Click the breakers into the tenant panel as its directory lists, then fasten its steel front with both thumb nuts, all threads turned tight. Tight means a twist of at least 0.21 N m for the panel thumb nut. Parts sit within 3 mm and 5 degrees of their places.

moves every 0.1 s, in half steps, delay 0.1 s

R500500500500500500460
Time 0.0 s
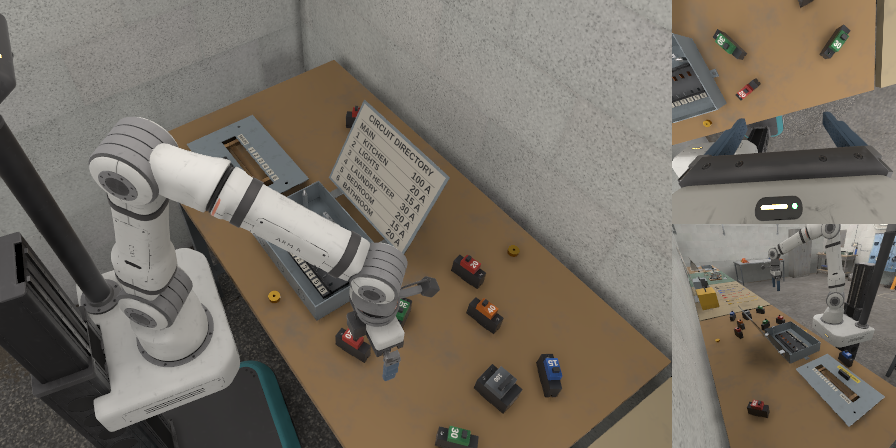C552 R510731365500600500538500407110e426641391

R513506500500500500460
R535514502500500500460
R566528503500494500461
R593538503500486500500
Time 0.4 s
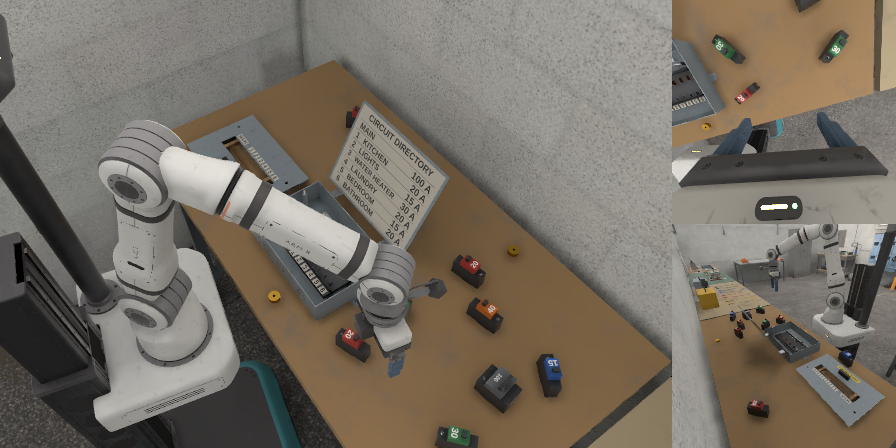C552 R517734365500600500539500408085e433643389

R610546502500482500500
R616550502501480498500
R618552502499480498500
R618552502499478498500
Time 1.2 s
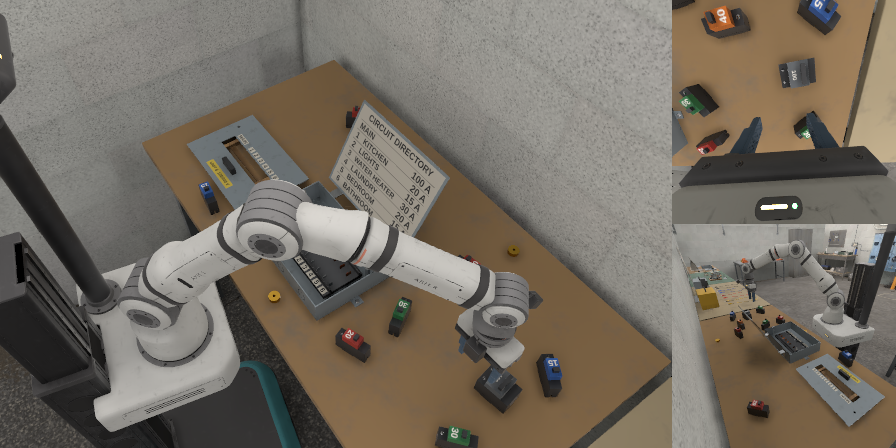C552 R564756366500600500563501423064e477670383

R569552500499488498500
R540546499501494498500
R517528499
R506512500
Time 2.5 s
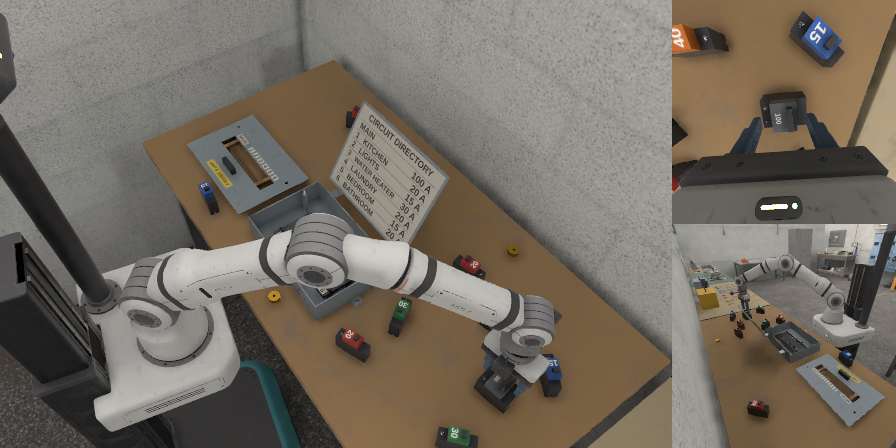C552 R575777368500600500568500427064e488686382

R500522500
R498508499
hold
hold
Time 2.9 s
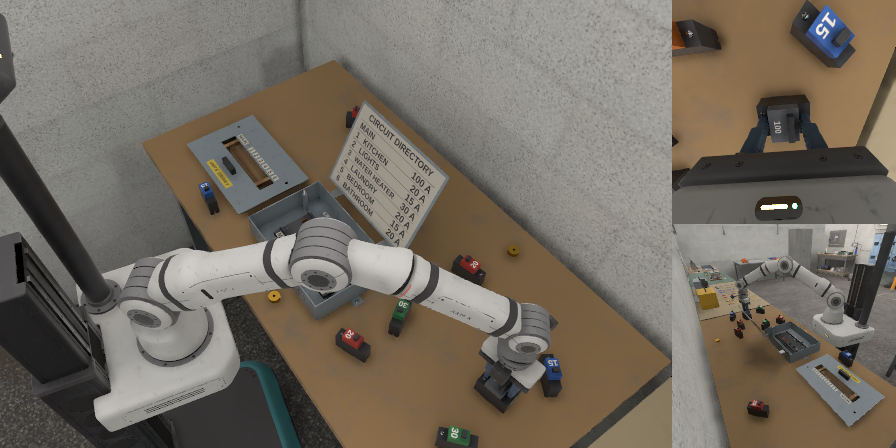C552 R575780368500600500568500427040e489687382

hold
R499470502
R496440505500498500500
R482408518498492499500
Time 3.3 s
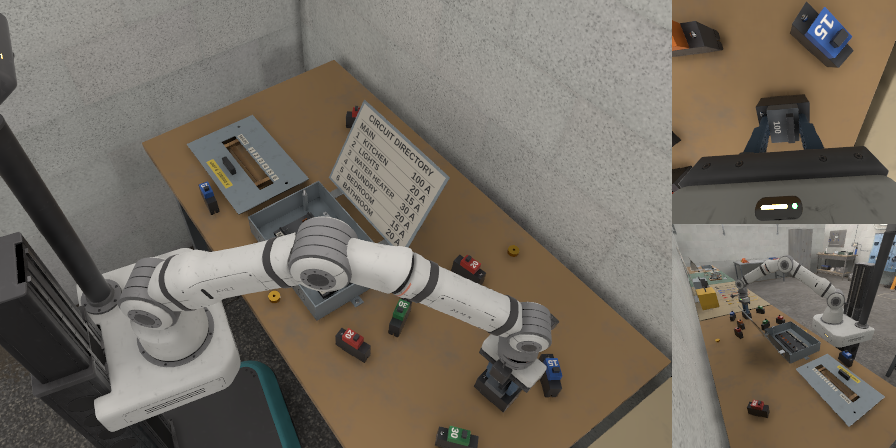C552 R574775368500600500568500427040e488684382

R467396534500484500500
R446404553500474500500
R431424569500468500500
R419444580500464500500
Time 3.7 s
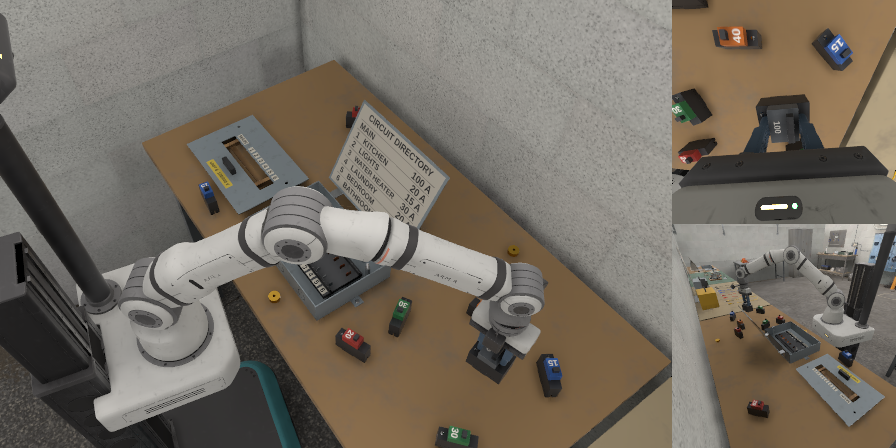C552 R564756378501600500580499439039e476668388

R416456585500464500500
R413468589499464502500
R412474591501466502500
R410482592501466502500
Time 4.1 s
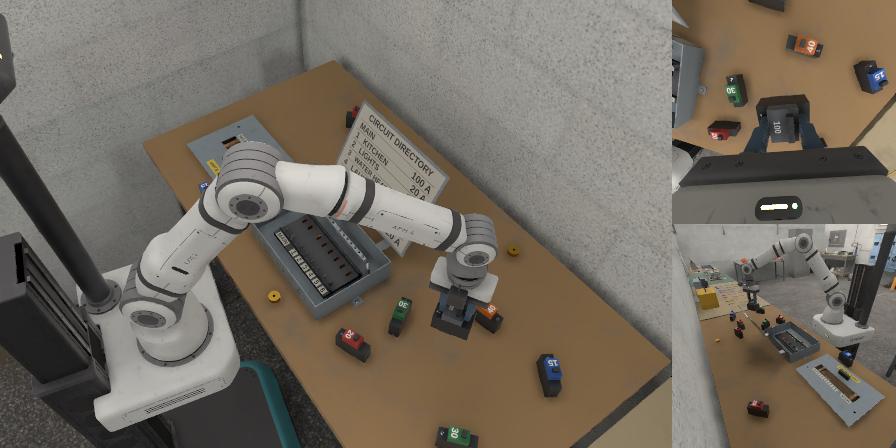C552 R546749397500600500592500462039e459655397

R410486590500464500500
R410492592500464500500
R412494592502464501500
R412496591502466501500
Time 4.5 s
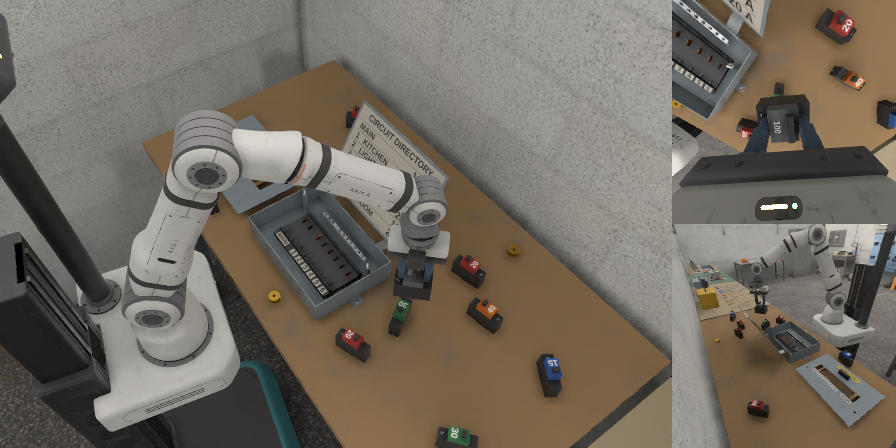C552 R527747416501600500599499487039e444647403

R410498590500466500500
R410502592499464502500
R412504592499464502500
R413506593502466501500
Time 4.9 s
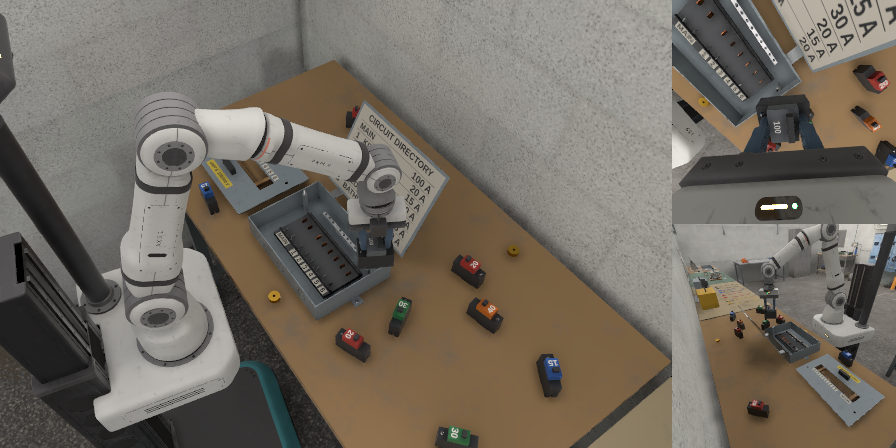C552 R509747435500600500599500513039e432643407

R412508592502466501500
R410510592502464501500
R412514592500464500500
R412516591499466502500
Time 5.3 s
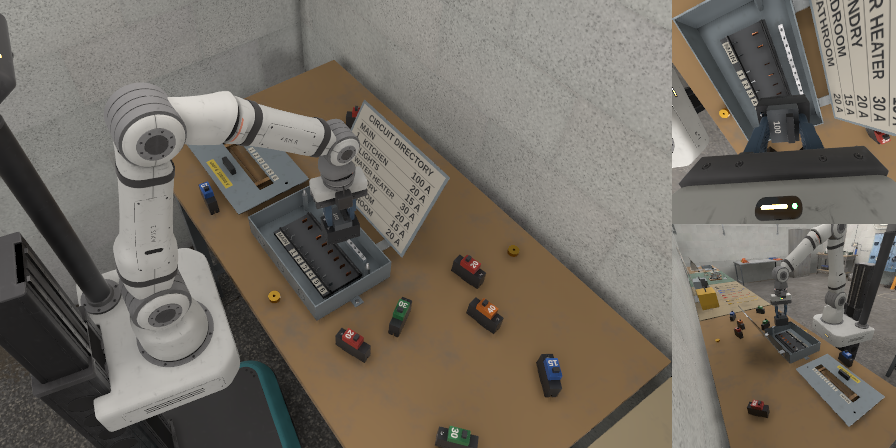C552 R490750454501600500593499538039e424641410

R415520589501468502500
R423526581502474501500
R436532568502484501500
R456536547500492500500
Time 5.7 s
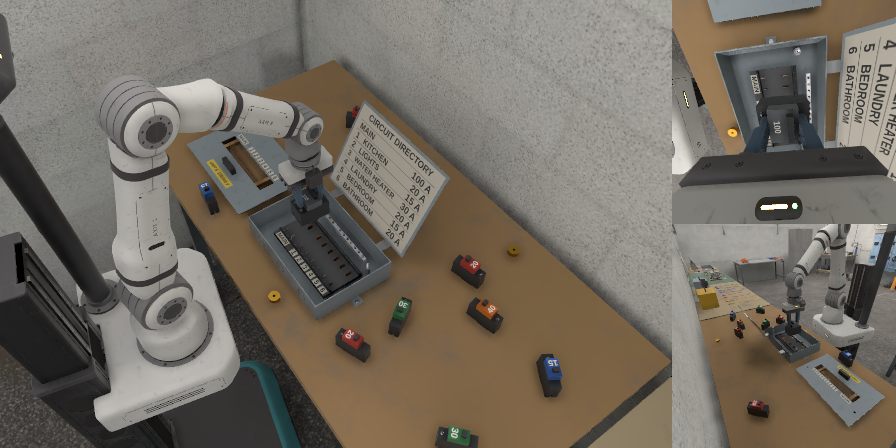C552 R473755471501600500584499554039e422642415

R477534527
R493520510
R499506504
hold
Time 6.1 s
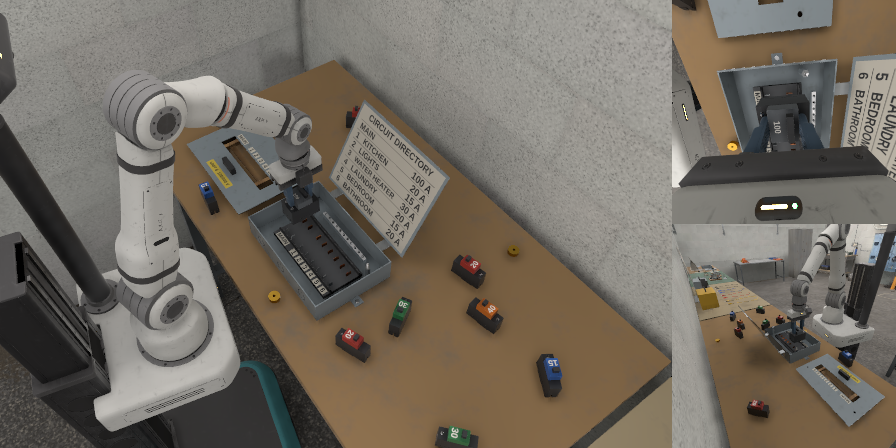C552 R470760474501600500583500555039e423643419

hold
hold
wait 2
R495522496
R490546493
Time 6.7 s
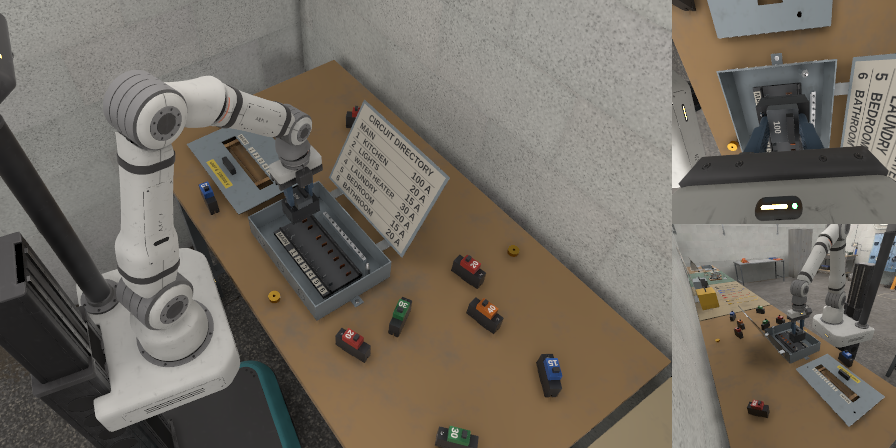C552 R470762474501600500583499555039e424643420

R492556493
R499552498
R500544500
R500538500
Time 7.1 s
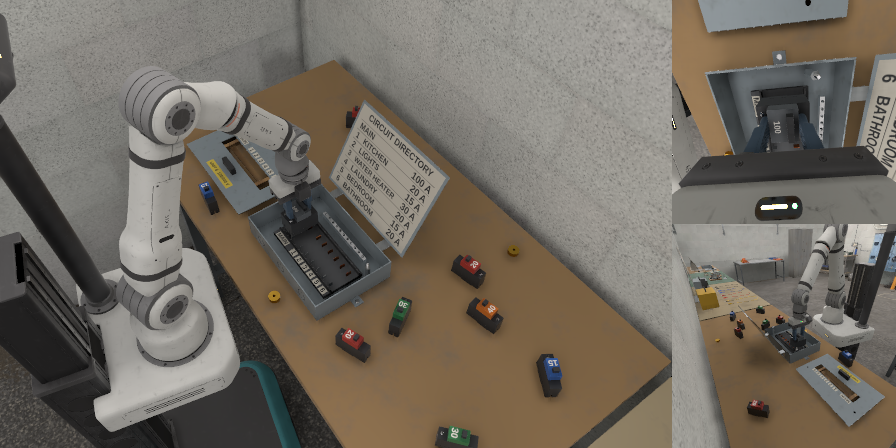C552 R469773473501600500583500555039e428645425

R500538500
R500536500
R500522500
R500512500
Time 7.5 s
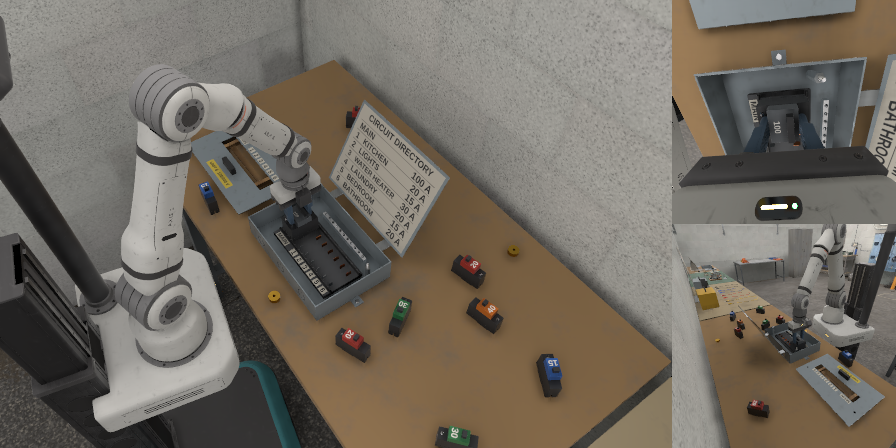C552 R469776474500600500583500555040e430646428

R500502500
R500494500
hold
hold
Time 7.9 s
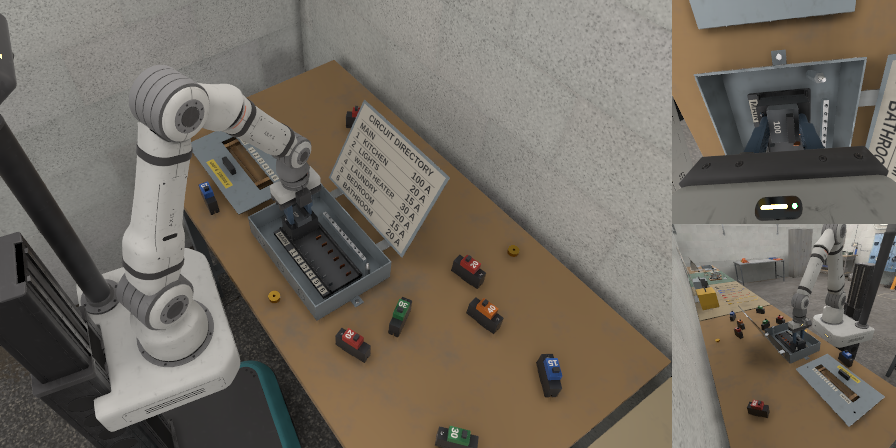C552 R469776474500600500583500555039e430646427

R500494500500500500513
hold
hold
hold
hold
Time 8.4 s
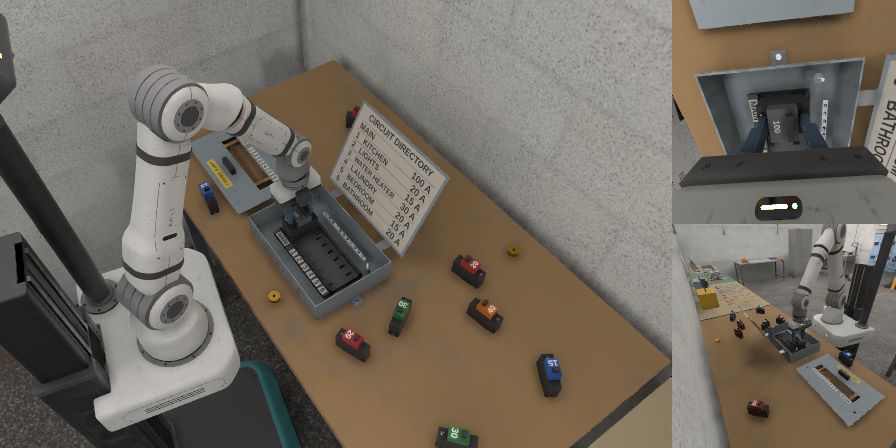C552 R469775474500600500583499555053e429646426

hold
R501496498
R501474498
R498450501500502500512
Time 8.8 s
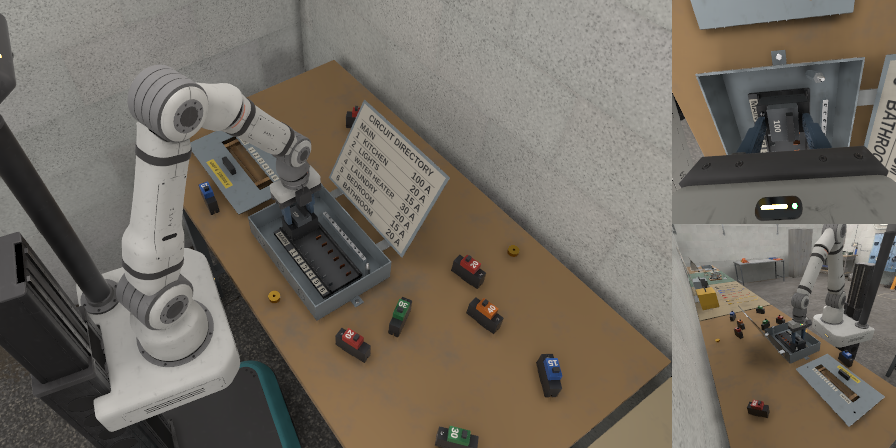C552 R469775473500600500583500555052e429645425

R486428504500512500500
R471420512500528500500
R442432524500552500500
R414452535500572500500
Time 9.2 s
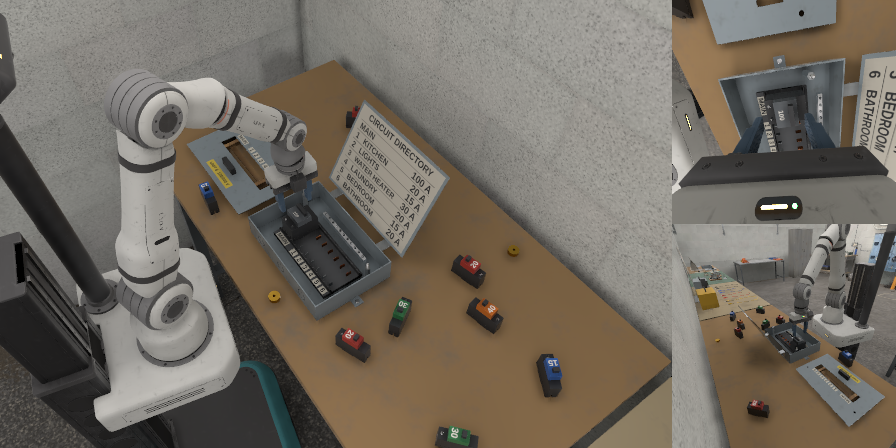C552 R465760475501600500590499543065e419642417

R395474544501586502500
R386488547501590502500
R383502548501592502500
R383510550499592502500
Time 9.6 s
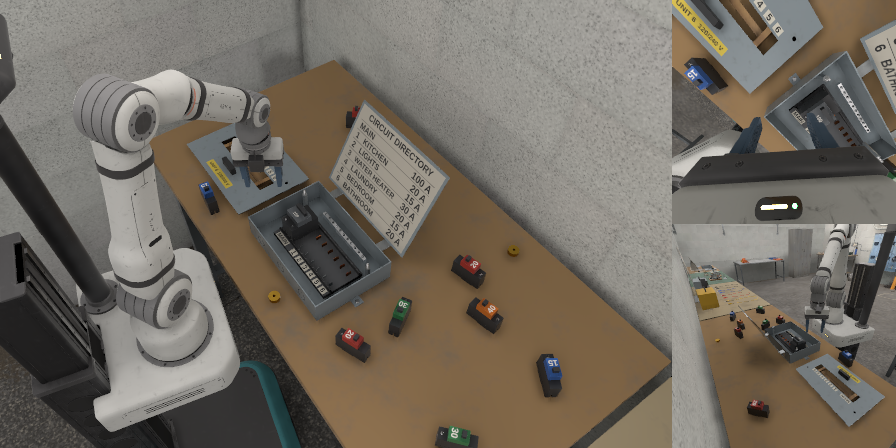C552 R443754484501600500598499482064e412640416

R383518548501594502500
R385524549501592502500
R395532544501582502500
R411538538501566502500
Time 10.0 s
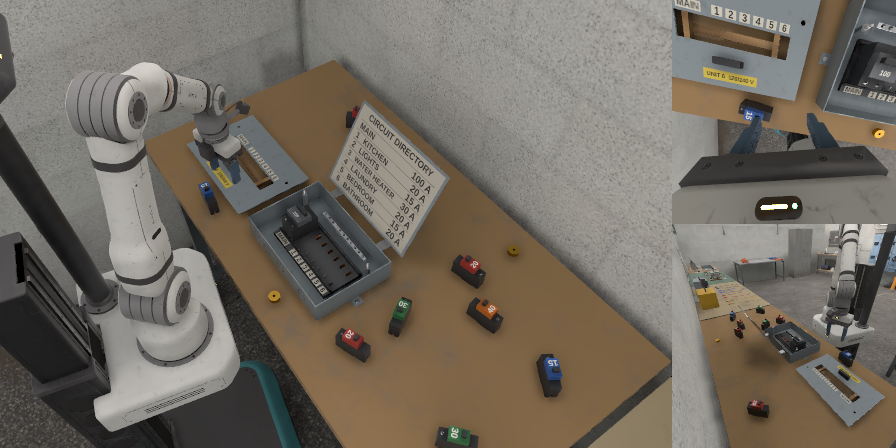C552 R419758494500600500566500425064e408642423

R440540526501542502500
R467538513499518502500
R488526505
hold
